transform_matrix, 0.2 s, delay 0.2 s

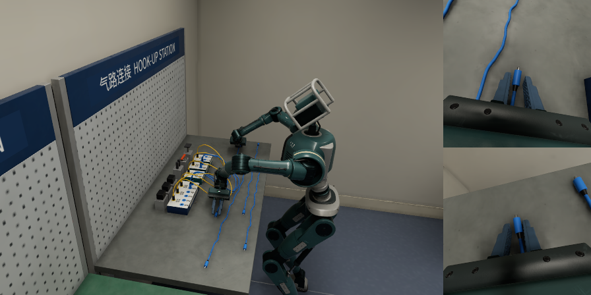R 471 -559 16, -1 -72 -69, -100 -1 1, 23. L 464 261 16, -1 72 -70, 100 1 -1, 24. Base. Camera 183 1665 1101, 17 -88 -44, -98 -20 3
right matrix: 0.014 -1.000 -0.007 0.471 -0.693 -0.005 -0.721 -0.559 0.721 0.015 -0.693 0.016; gripper: 0.023
left matrix: -0.002 1.000 -0.013 0.464 0.697 0.011 0.717 0.261 0.717 -0.008 -0.697 0.016; gripper: 0.024
base: 0.000 0.000 0.000

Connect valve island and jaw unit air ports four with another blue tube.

right matrix: 0.016 -1.000 -0.010 0.470 -0.694 -0.004 -0.720 -0.559 0.720 0.019 -0.694 0.014; gripper: 0.000
left matrix: 0.001 1.000 -0.015 0.464 0.698 0.010 0.716 0.261 0.716 -0.011 -0.698 0.014; gripper: 0.000
